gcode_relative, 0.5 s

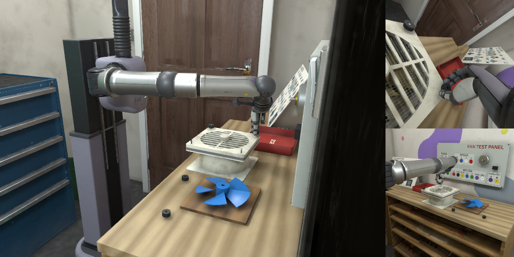R 601 -9 111, 0 0 -100, -24 97 0, 14, tips 13 25 104, 20 52 105, 5 53 105, -8 36 47. Base. Camera 804 -1007 463, -38 86 -33, 91 41 0

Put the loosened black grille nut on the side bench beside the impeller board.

G91 G1 X-0.3 Y-0.1 Z18.3 A0.0 B0.0 C0.0 S0.2
M100 (thumb) -0.8 -3.6 1.3
M100 (index) 0.7 1.7 1.1
M100 (middle) 0.1 1.9 0.9
